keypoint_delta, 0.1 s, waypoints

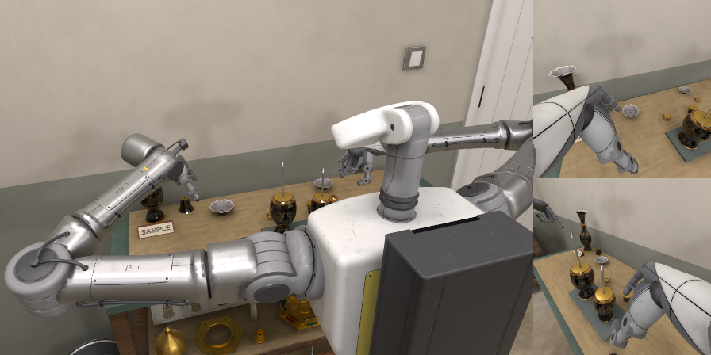R 242 612 1084, -38 87 -33, -66 -1 75, 31, tips 14 17 125, 16 82 125, 7 47 80, -10 44 71. L -215 558 976, 48 86 13, 27 0 -96, 66, tips 10 5 134, 16 -107 135, 7 -47 80, -11 -43 71. Base. Camera 1593, -1 48 88, 100 3 0

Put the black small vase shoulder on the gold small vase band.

R537559502513500496511500479t500503499i500497499m500500500r499500500 L499500500502501496499501504t500500500i500499500m500500500r500500500 B500500500
